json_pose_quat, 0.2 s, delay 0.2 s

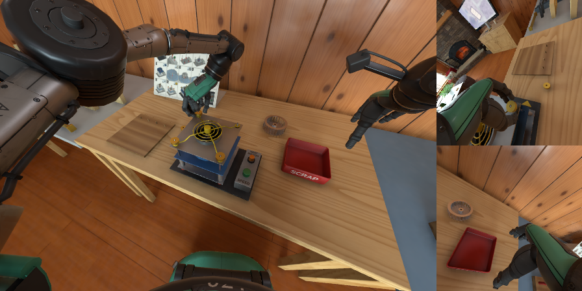R 441 -323 220, 0 0 -100, 82 -57 0, 96, tips 15 -12 123, 21 106 124, 4 106 125, -13 107 122, -28 104 102. L 576 110 166, 1 0 -100, 40 -92 1, 29, tips 14 -25 124, 25 -68 126, 6 -69 125, -10 -43 57, -22 -42 52. Base. Head 4 41. Camera 143 6 481, 65 5 -75, 7 -100 -1
{"right": {"position": [0.441, -0.323, 0.220], "rotation": [0.002, -0.886, -0.463, 0.002], "gripper": 0.096, "thumb": [0.015, -0.012, 0.123], "index": [0.021, 0.106, 0.124], "middle": [0.004, 0.106, 0.125], "ring": [-0.013, 0.107, 0.122], "little": [-0.028, 0.104, 0.102]}, "left": {"position": [0.576, 0.110, 0.166], "rotation": [0.001, 0.979, 0.206, 0.006], "gripper": 0.029, "thumb": [0.014, -0.025, 0.124], "index": [0.025, -0.068, 0.126], "middle": [0.006, -0.069, 0.125], "ring": [-0.010, -0.043, 0.057], "little": [-0.022, -0.042, 0.052]}, "base": [0.000, 0.000, 0.000], "head": [0.070, 0.717]}

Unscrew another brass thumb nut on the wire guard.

{"left": {"position": [0.575, 0.110, 0.168], "rotation": [-0.001, 0.975, -0.221, 0.005], "gripper": 0.033, "thumb": [0.015, -0.022, 0.124], "index": [0.024, -0.071, 0.126], "middle": [0.006, -0.071, 0.125], "ring": [-0.010, -0.042, 0.064], "little": [-0.022, -0.040, 0.058]}}
